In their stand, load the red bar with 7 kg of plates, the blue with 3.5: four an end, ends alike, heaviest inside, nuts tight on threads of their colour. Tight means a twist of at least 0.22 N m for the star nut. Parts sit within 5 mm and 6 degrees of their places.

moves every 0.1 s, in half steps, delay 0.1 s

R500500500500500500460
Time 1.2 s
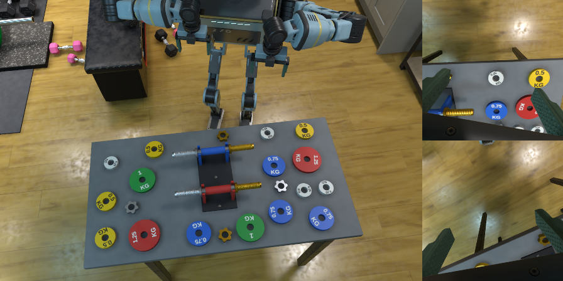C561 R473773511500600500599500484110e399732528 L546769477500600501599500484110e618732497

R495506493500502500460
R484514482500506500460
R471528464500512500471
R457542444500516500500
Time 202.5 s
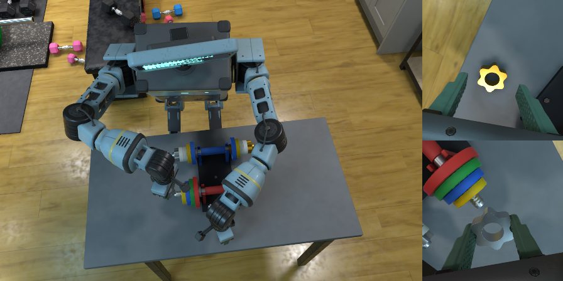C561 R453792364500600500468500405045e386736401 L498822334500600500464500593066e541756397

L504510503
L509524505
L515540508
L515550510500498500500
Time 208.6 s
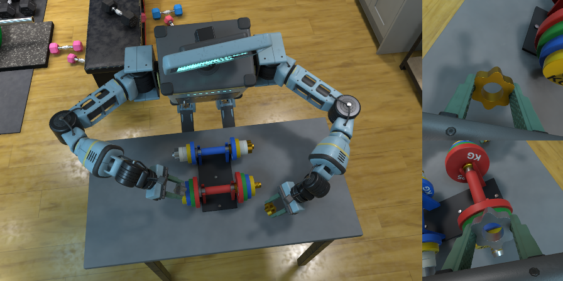C561 R463795365573569501495507400045e364761412 L544823358430570484471493595045e614774434

R475526507499494465500 L508486531489506535500
R475524507499494464500 L508482531489506535500e519524541
R475528507499492464500 L505486535489508535500
R475530505497494463500 L501486535489508535500
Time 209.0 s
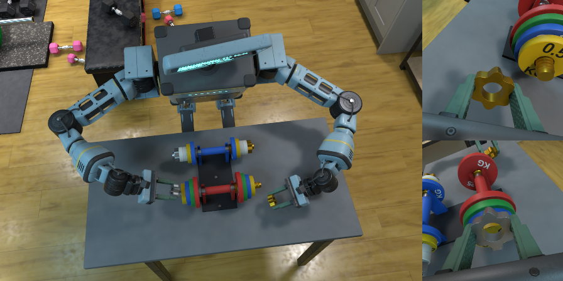C561 R457801367590543505502507400045e356774422 L546819365412545483479494597045e620782446

R475534505497494465500 L499486538491508535500
R477532505497494465500 L495480538489508535500
R477534505499494464500 L489482539489508535500
R483538506499492464500 L483486538491506535500
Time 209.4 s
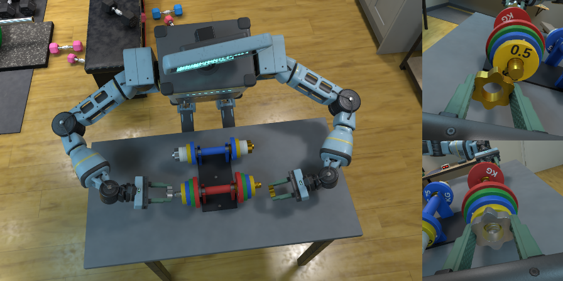C561 R451809367598518508508504400045e355785426 L545816374403519486485497599045e621789453

R491536507496494467500 L479488535491506533500
R505530507497496477500 L474496525493506523500
R517520506500498488500 L470504512496504512500
R516510504 L479504503
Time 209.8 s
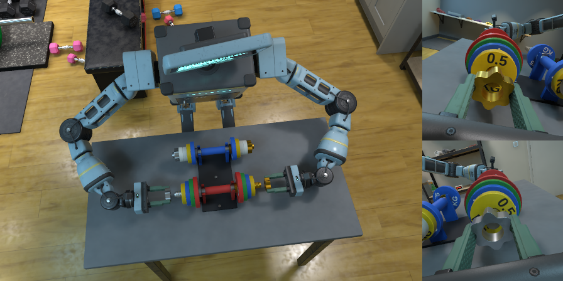C561 R451815368599501511511500401045e358792426 L541815379401501489489500599045e621794456

hold
hold
hold
R506500501 L496502499
R514500502 L490504499
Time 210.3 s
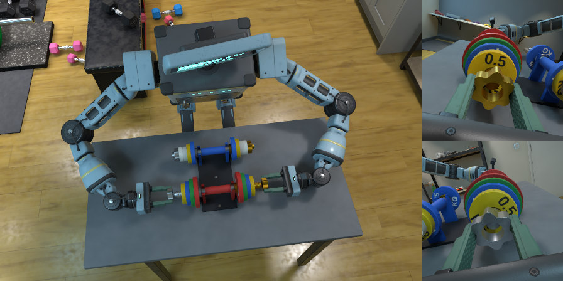C561 R452816369599500511511500401045e359794425 L539815379401500489489500599045e620796455

R518500502 L486502500
R514500502502500498500 L486500500494500501500
R508500501518500500500 L492500501468500498500e498504498
R506500501542500504500 L496500501438502494500e498508502
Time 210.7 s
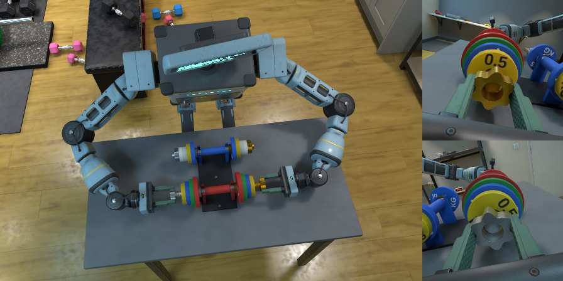C561 R455816369599500511511501401045e360795425 L537816379401500489489501599045e619797455

R506500501574500508500e500482488 L496500501415502490500
R506500501595500511500 L496502501399502488500
R506500501591500511500 L496502501399502488500
R504500501576500508500 L496502501411502488500
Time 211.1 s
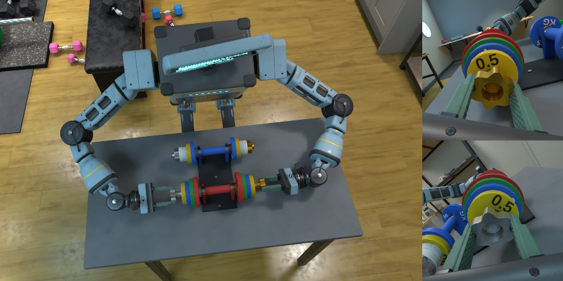C561 R455816369599500511510549413045e360792423 L536816379401500488490557581045e618800456

R498500500553500507500 L502502502437502491500
R492500499538500505500 L510502503458502494500
R490500499522500503500 L510502503478502495500
hold
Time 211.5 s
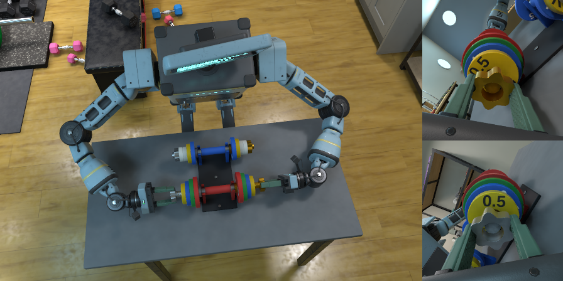C561 R455816369599500512507582443045e360790422 L536816379401499488494591542045e617805458

hold
R492500499486500498516 L510502501522502501516
R494500499468500498500e498498502 L508504501550502503500
R498502502448500495500 L502502500578502507500
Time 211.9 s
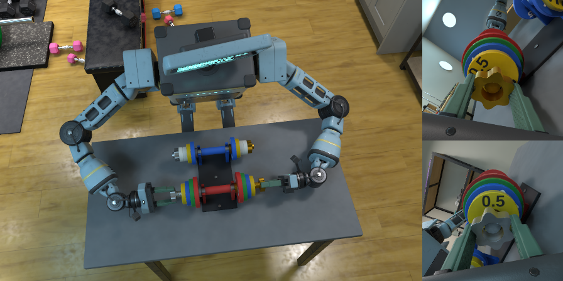C561 R455816369599499511507581441053e360790422 L537816379401499488494588547053e617804458

R502502500431500490500 L496500499597500511500
R502502500425498490500 L496500499607498513500e508472489
R502500500422500491500 L500500500609498513500
R502500500422500491500 L502500500609498513500
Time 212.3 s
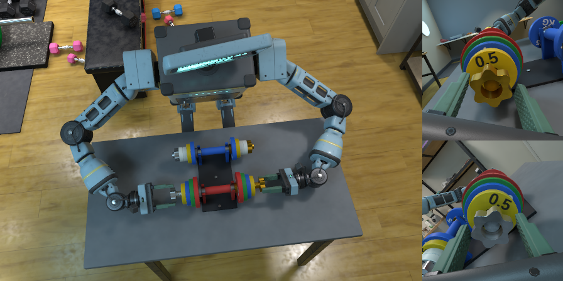C561 R455816369599500512511544411061e360792423 L537816379401500489490537592061e618800456

R500500500422500491500e501512504 L500502502609500513500
R500500500421500489500 L500500500609500513500
R500500500421500489500 L500500500610498511500e508472489
R500500500422500491500 L500500500610498511500
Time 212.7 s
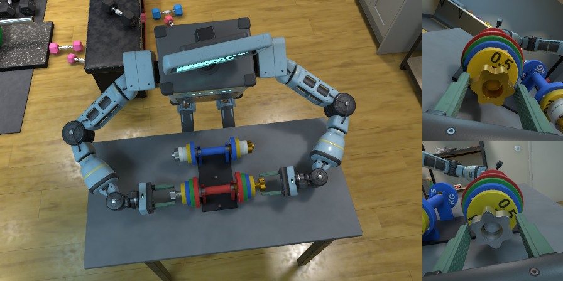C561 R455816369599500511511478403061e360797425 L537816379401500489491447584061e620793453

R500498500422500491500 L500498500609498513500
R500500500422498491500e503512505 L500500500609498513500
R500502500424500492500 L500500500607498513500
R500500500441500492500 L500500500603500512500e502474488
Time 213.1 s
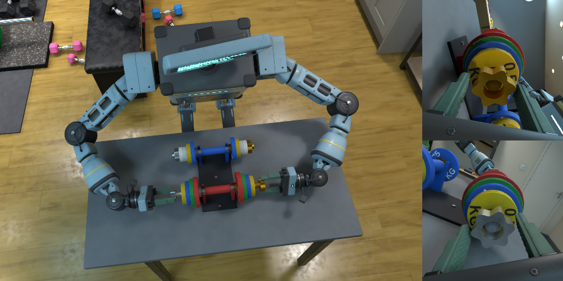C561 R455816369599500512508427433061e361800427 L537816379401500489498402517061e621789451

R500500500460500495460 L500500500595500511460
R500500498476500497460 L500498500562500506460
R500500500492500499460 L500500500522500501460
R500500502528500504460e502506502 L500504500476500497460
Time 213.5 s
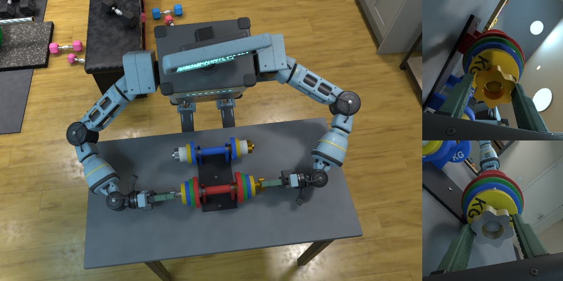C561 R455816369599500511505411455045e361801428 L537816379401500489505408461045e621786450

R500500500563500509490 L500504500439500492490
R502500500589500510490 L500504500411500488490
R502500500603500512490 L500504500395502488490
R502500500607500513500e494472487 L500502500389502485500e499518508
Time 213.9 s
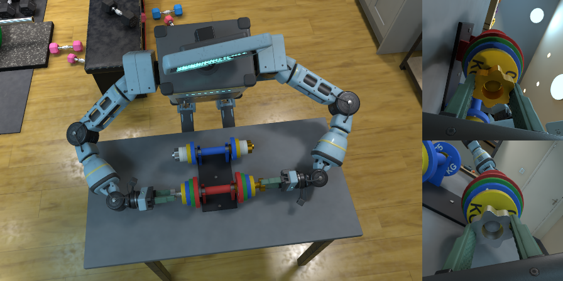C561 R455816369599500511508437423045e361801427 L537816379401500489500400500045e621788451

R502500500609500513500 L498502500389502485500
R500500500609500515500 L498502500389502485500
R500500500609500515500 L498502500389502485500e495520507
R500500498609500515500 L498502500389502485500
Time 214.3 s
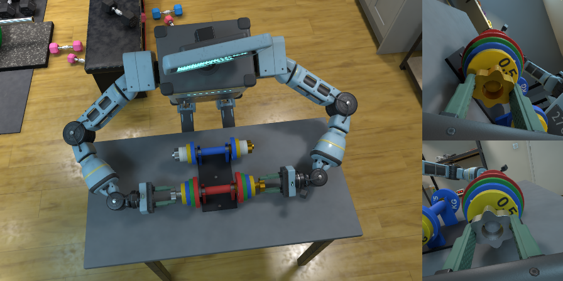C561 R455816369599499511511515402045e360796425 L536816379401499488492433574045e620793453

R500500498609500515500 L498502502391502485500
R500500498609500515500e500474486 L498502502393502485500e495520507
R500500498609500515500 L498502502391502485500
R500500498609500515500 L498502502391504485500
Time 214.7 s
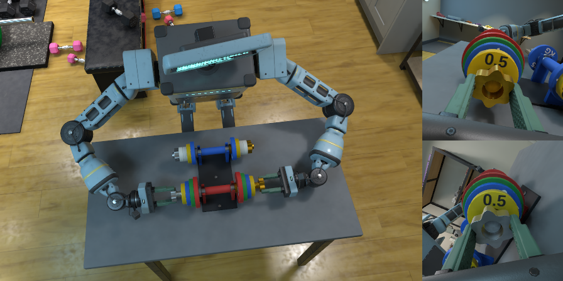C561 R455816369599499511506589454045e360790422 L536816379401499488488521597045e618800456

R500500498607500515500 L498502502393504485500e491522505
R500500498599500514500 L498502502401504486500
R500502498585500512500e502478488 L498502502415504486500
R500502498552498507500 L498502502449502491500
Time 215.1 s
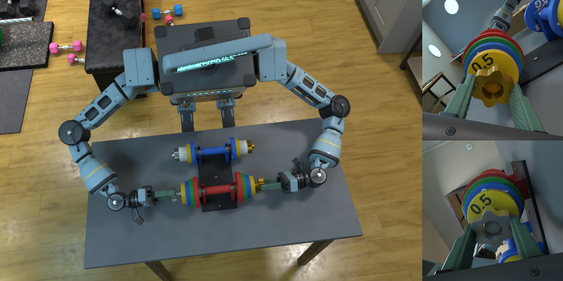C561 R455816369599499511498595530045e360786420 L536816379401499488492584554045e616805457

hold
hold
hold
R498502498476500499516 L498504502524502499516
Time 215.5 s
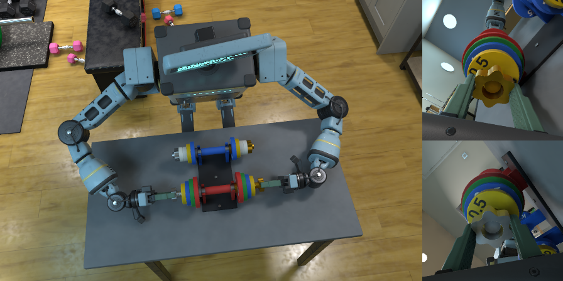C561 R455816369599499511496590544045e360785420 L536816379401499488494591540045e616806458

R498502498448500497500 L498504502552502503500
R500502498420500493500 L498500502580502507500e510474489
R500500500401498488500 L500498500600500510500
R500500502393498487500 L502500498608498511500
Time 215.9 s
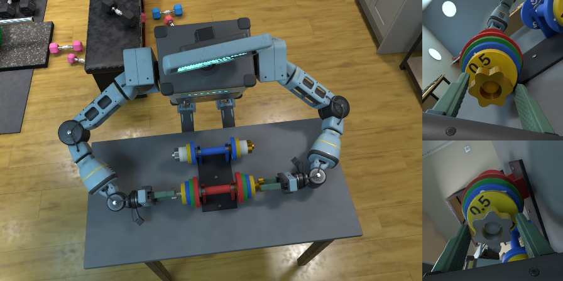C561 R455816369599500511499600510061e360787421 L536816379401500489492571570061e617803456

R500502502391500487500e499518508 L500500500609498513500e510472489
R500500500391500487500 L500498500609498513500
R500500500391500487500 L500500500609498513500
R502500500391500485500 L500500500609498513500
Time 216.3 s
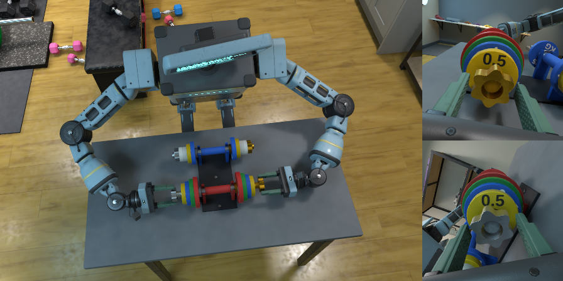C561 R455816369599500511507575434061e360791423 L536816379401500489489496599061e619797454

R502500500391498485500e505520507 L502500500609498513500e506474489
R500500500391498487500 L500500500610500511500
R500500500391500487500 L500500500608500511500
R500502500391500487500 L500500502609498513500
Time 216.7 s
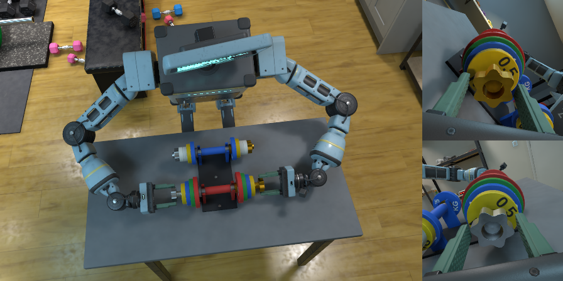C561 R455816369599500512512500401061e360796425 L536816379401500489493423564061e620792452

R500500500391500487500e505520509 L500500500609498513500e503476490
R500498500395500486500 L500500500605498512500
R500500500407500487460 L500498500593498511460
R500502500438500494460 L500500500562500506460
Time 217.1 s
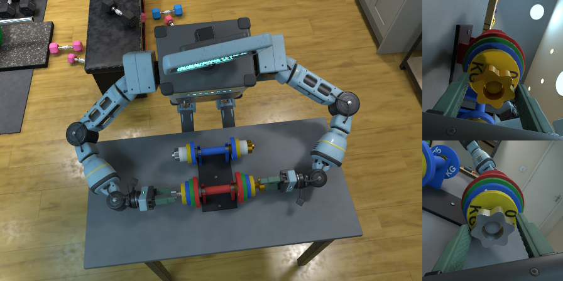C561 R455816369599500511508427432061e362801427 L536816379401500489501401488061e621787450

R500498500478500497460 L500500500522500501460
R500500502526498504490 L500504500476500497460
R502500502563498509490e495480491 L500504502439502492490
R502500502587500510490 L498502502411502488490
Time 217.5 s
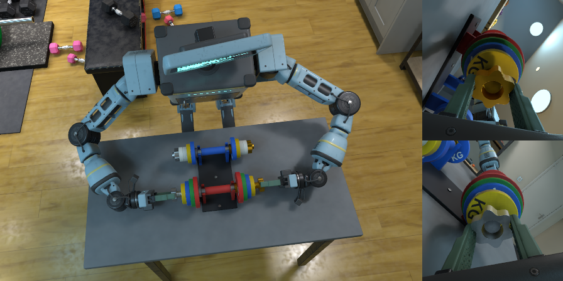C561 R455816369599500511506415447045e362803428 L536816379401500489504405468045e621787450

R502500502601500512500 L498502502395502488490e499516508
R502500500609500513500 L498502502389502487500
R502498500609500513500e494472487 L498502502389502485500
R502498500609500515500 L498502502391502485500
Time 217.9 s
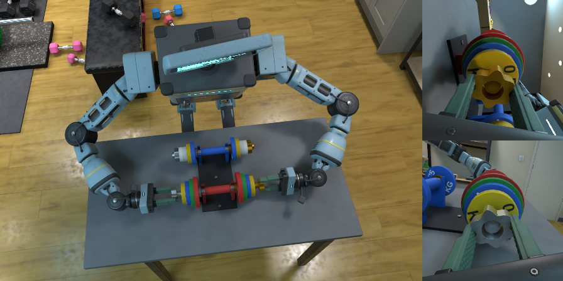C561 R455816369599499511511484402045e360797425 L536816379401499488494414550045e620792452

R500498500609500515500 L498502502391504485500
R500498500609500513500 L498502502391504485500e495516505
R500500500609500513500 L498502502391502485500
R500500498609500513500e500474486 L498502502389502485500
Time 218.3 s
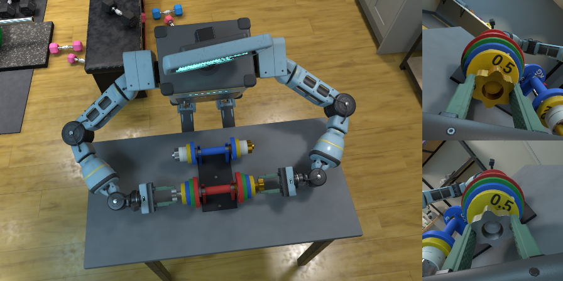C561 R456816369599500511510554416045e360793424 L536816379401499488489469595045e619796454

R500500498609500515500 L498502502391502485500
R500500498609500515500 L498502502391502485500
R500500498607500515500 L498502502393504485500e491522507
R500500498601500514500 L498502502399504486500
